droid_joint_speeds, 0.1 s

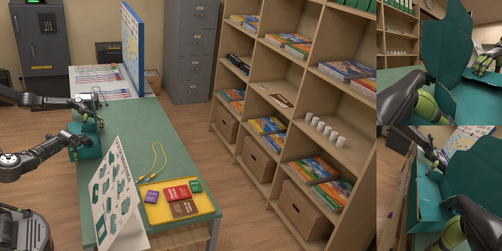R joints 70 52 -84 101 90 -37 -19, 503 -129 908, 10 15 -98, 49 85 18, 96, tips 15 -10 123, 21 103 125, 4 106 125, -12 107 121, -28 103 103. L joints 41 28 -34 56 120 -58 -44, 580 117 888, -12 -80 -59, -78 44 -44, 96, tips 20 13 123, 20 -95 126, 4 -106 125, -12 -107 121, -28 -103 103. Torso joints 429. Base. Camera 480 -1515 1899, 35 78 -52, 93 -36 7

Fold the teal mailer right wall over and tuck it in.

[0.06, -0.17, -0.06, -0.53, 1.18, -0.21, -1.51, 0.20, 0.000, 0.000, 0.000, 0.000, 0.000, 0.000, 0.000, 0.000, 0.000, 0.000, 0.000, 0.000, 0.000, 0.000, 0.000, 0.00, 0.00, 0.00, 0.00, 0.00, 0.00, 0.00, 0.00, -0.013, 0.000, -0.009, 0.000, 0.000, 0.000, 0.000, 0.000, 0.000, 0.000, 0.000, 0.000, 0.000, 0.000, 0.000, 0.003, 0.000, 0.000, 0.00]
